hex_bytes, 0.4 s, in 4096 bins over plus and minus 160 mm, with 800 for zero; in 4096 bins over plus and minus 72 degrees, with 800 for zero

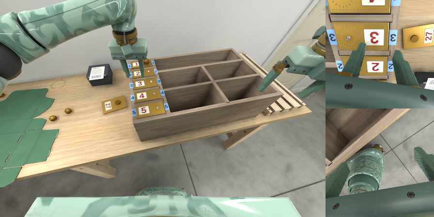R 372 262 255, -2 100 0, 98 1 -21, 110. L -108 290 373, 1 100 0, -100 1 1, 46. Base. Head 0 54. Camera 499, 0 81 58, 100 0 0

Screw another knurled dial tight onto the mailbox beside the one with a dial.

80080080080080080000080080080080080080093F7B275681D800800
